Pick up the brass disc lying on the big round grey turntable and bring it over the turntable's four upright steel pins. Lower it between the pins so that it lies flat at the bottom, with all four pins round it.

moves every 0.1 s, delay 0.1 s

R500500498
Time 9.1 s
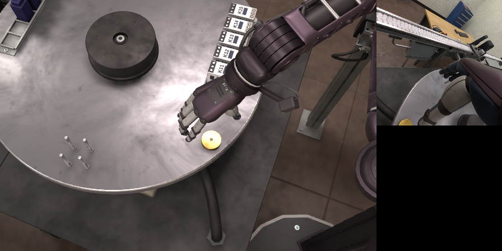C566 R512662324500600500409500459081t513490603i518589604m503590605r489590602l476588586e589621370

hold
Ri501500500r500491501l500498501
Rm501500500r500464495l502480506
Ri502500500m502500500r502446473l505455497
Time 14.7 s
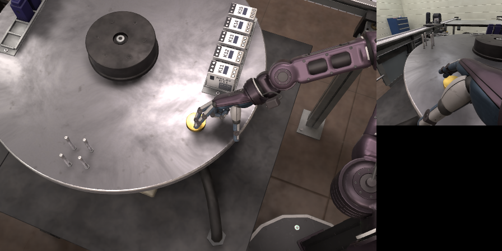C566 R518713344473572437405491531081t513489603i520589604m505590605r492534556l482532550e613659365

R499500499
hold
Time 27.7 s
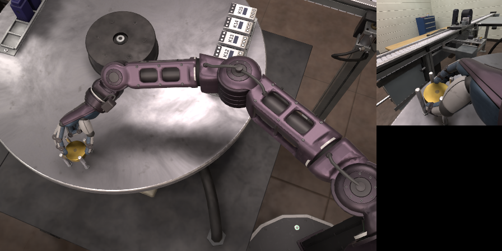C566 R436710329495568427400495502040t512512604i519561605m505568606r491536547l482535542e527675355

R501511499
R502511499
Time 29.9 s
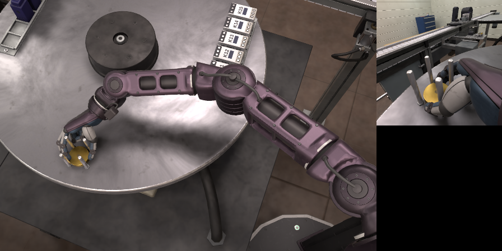C566 R435719329495568427400495502040t513511604i519561605m505568605r491536547l482535542e526679352

Rt500496500i500505500m500504500
Rt500492500i500513500m500509500r500499502l500499502
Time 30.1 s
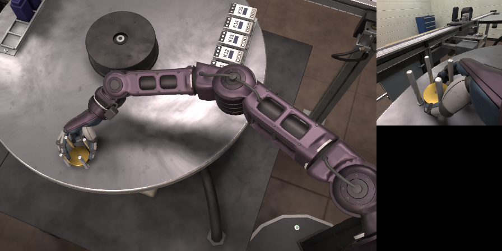C566 R435719329495568427400495502044t513510604i519563605m505570605r491536547l482535542e526679352

Rt500493500i500514500m500507500r500499503l501499504
Rt500496500m500502500r501497504l500499503
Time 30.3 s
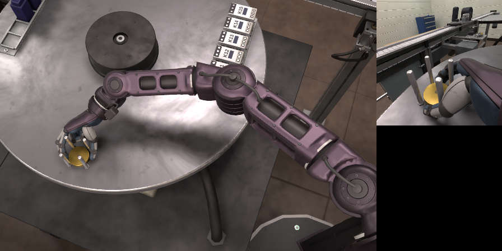C566 R435719329495568427400495502054t513505605i519570605m505575605r491535548l481534543e526680352

Ri500502500r500499505l501499505
R502497499t500501500
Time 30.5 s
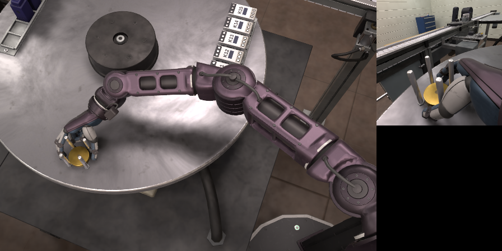C566 R435719329495568427400495502061t513503604i519577605m505576605r492534550l482534546e526680352

R503493499
R502485499r500500502
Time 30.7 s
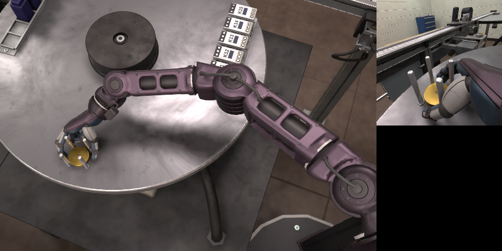C566 R436718329495568427400495502059t513504604i519576605m505575605r491534553l482533549e526679353

R502476499l500500501
R501468498r500500502
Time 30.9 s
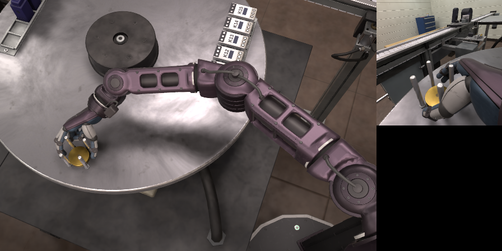C566 R436715329495568427400495502058t513504604i519575605m505575605r491534554l482533549e527678354

R501461499r500500501
R502458500
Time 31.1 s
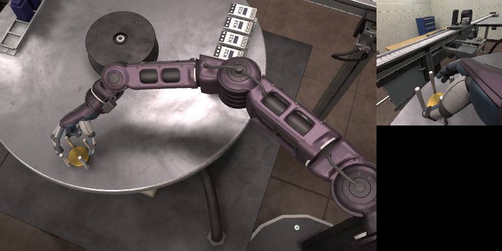C566 R436708329495568427400495502058t513504604i519575605m505575605r492534555l482533550e527676355

R504457502
R507459506
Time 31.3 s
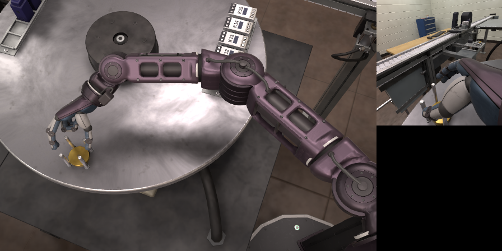C566 R436699329495568427400495502058t513504604i519575605m505575605r492534555l482533550e528673355

R511463511
R513470514
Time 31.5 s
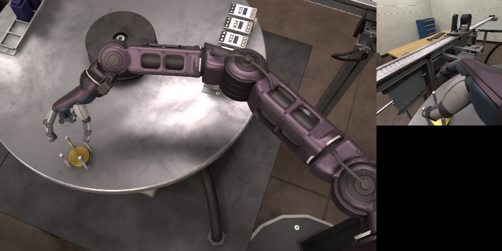C566 R437691331495568427400495502058t513504604i519575605m505575605r492534555l482533550e529671356

R514478516
R512486513
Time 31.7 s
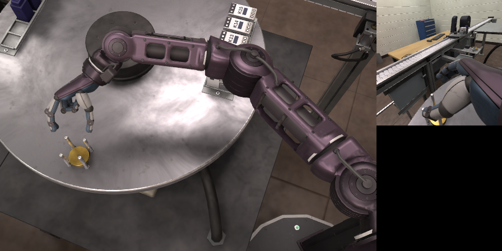C566 R440685334495568427400495502058t513504604i519575605m505575605r492534555l482533550e531669358

R510492510
R506496505
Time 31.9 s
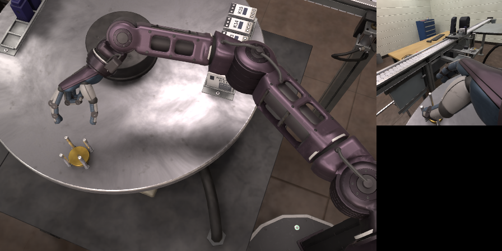C566 R442683337495568427400494502058t513504604i519575605m505575605r492534555l482533550e532668359

R503498501
R501499499
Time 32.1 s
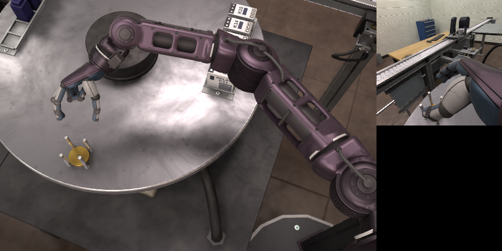C566 R443682338495568427400494502058t513504604i519575605m505575605r492534555l482533550e533668360

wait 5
R500500498
hold
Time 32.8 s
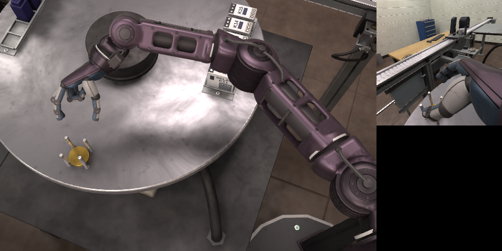C566 R443682338495568427400495502058t513504604i519575605m505575605r492534555l482533550e533668360

hold
hold
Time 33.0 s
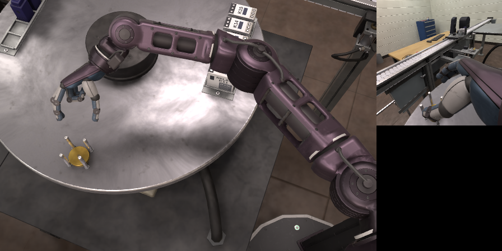C566 R443682338495568427400495502058t513504604i519575605m505575605r492534555l482533550e533668360

hold
hold
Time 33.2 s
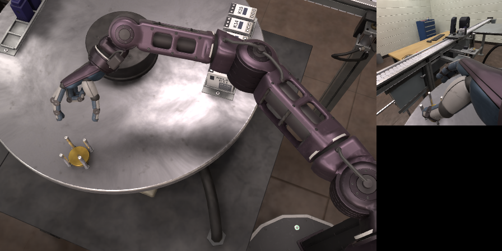C566 R443682338495568427400495502058t513504604i519575605m505575605r492534555l482533550e533668360

hold
hold
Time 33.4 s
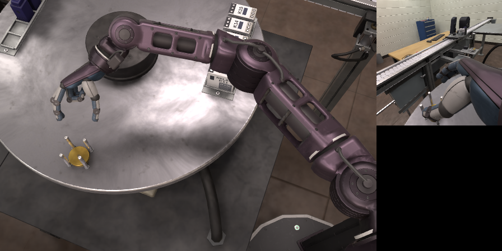C566 R443682338495568427400495502058t513504604i519575605m505575605r492534555l482533550e533668360

hold
hold
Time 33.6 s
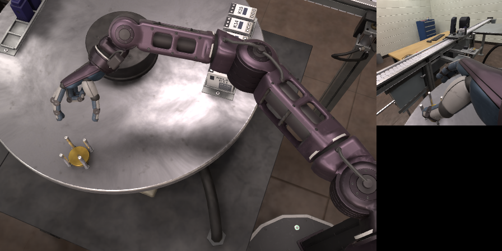C566 R443682338495568427400495502058t513504604i519575605m505575605r492534555l482533550e533668360

hold
R501499499
done
